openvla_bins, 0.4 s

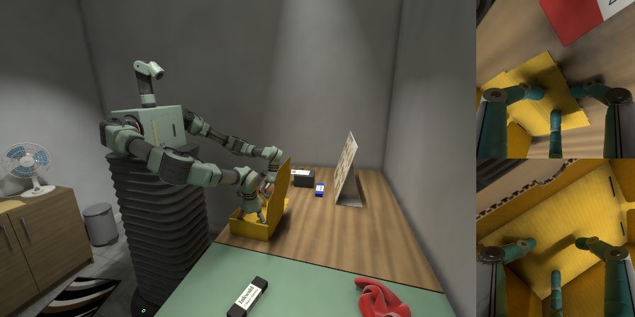R 76 277 959, 18 85 49, 98 -21 0, 70, tips 0 -43 145, 37 22 145, -37 22 145. L 189 216 1198, 0 99 11, 44 -10 89, 41, tips 0 32 134, 23 -14 133, -23 -13 133. Base. Camera 561, -7 -96 -28

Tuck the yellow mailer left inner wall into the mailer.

128 128 128 128 128 128 131 128 128 128 128 128 128 128 128 128 126 112 122 94 125 145 48 128 125 127 128 128 128 128 128 128 128 128 128
